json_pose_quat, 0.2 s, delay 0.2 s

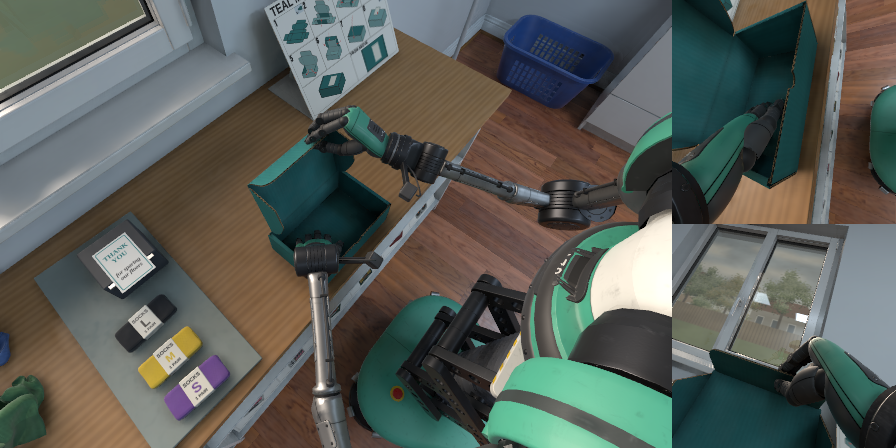R 552 -3 1034, 75 49 -44, 50 0 86, 0, tips 15 39 123, 21 51 125, 5 51 125, -13 49 123, -28 50 110. L 418 126 795, -17 22 -96, -64 71 28, 32, tips 55 -104 74, 27 -144 97, 4 -157 97, -18 -145 97, -40 -123 85. Base. Camera 248 317 1545, 27 -37 -89, -77 -64 3
{"right": {"position": [0.552, -0.003, 1.034], "rotation": [0.184, 0.504, 0.682, 0.497], "gripper": 0.000, "thumb": [0.015, 0.039, 0.123], "index": [0.021, 0.051, 0.125], "middle": [0.005, 0.051, 0.125], "ring": [-0.013, 0.049, 0.123], "little": [-0.028, 0.050, 0.110]}, "left": {"position": [0.418, 0.126, 0.795], "rotation": [0.038, 0.354, -0.925, -0.134], "gripper": 0.032, "thumb": [0.055, -0.104, 0.074], "index": [0.027, -0.144, 0.097], "middle": [0.004, -0.157, 0.097], "ring": [-0.018, -0.145, 0.097], "little": [-0.040, -0.123, 0.085]}, "base": [0.000, 0.000, 0.000]}

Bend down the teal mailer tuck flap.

{"right": {"position": [0.559, -0.002, 0.990], "rotation": [0.255, 0.452, 0.659, 0.544], "thumb": [0.018, 0.068, 0.108], "index": [0.019, 0.031, 0.116], "middle": [0.004, 0.042, 0.120], "ring": [-0.011, 0.042, 0.119], "little": [-0.026, 0.048, 0.109]}, "left": {"position": [0.411, 0.134, 0.776], "rotation": [0.073, 0.349, -0.915, -0.191], "gripper": 0.017, "index": [0.027, -0.143, 0.097], "middle": [0.007, -0.127, 0.122], "ring": [-0.017, -0.145, 0.098]}}
